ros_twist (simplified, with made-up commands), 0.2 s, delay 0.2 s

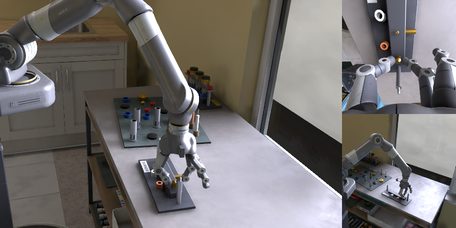R 375 -495 63, 0 0 -100, 90 -43 0, 13, tips 0 -22 175, 30 95 177, 0 14 178, -30 95 176. Base. Camera -284 -1272 759, 57 71 -42, 80 -60 6

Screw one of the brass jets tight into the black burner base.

twist: {linear: {x: -0.068, y: 0.018, z: 0.001}, angular: {x: 0.00, y: 0.00, z: 0.00}}
gripper: {position: 0.020}
thumb: {thumb_x: 0.000, thumb_y: 0.000, thumb_z: 0.000}
index: {index_x: 0.000, index_y: 0.025, index_z: -0.015}
middle: {middle_x: 0.000, middle_y: 0.018, middle_z: 0.000}
ring: {ring_x: 0.000, ring_y: 0.030, ring_z: -0.010}
cmd_vel: {linear: {x: 0.000, y: 0.000}, angular: {z: 0.00}}
